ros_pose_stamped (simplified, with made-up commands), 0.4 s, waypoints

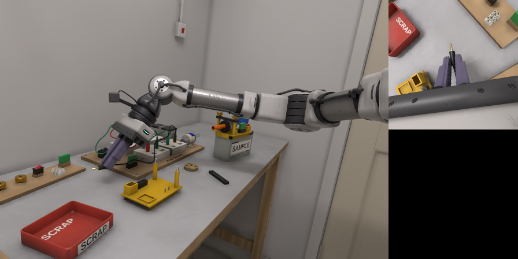R 825 -3 840, 22 58 -79, 94 -35 0, 10. Base. Camera 377 411 1079, 46 -86 -23, -86 -49 10
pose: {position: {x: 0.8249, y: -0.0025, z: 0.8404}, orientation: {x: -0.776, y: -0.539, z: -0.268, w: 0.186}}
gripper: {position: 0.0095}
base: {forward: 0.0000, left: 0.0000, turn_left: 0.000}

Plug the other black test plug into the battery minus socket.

pose: {position: {x: 0.8433, y: -0.0570, z: 0.8978}, orientation: {x: -0.700, y: -0.672, z: -0.229, w: 0.073}}
gripper: {position: 0.0000}
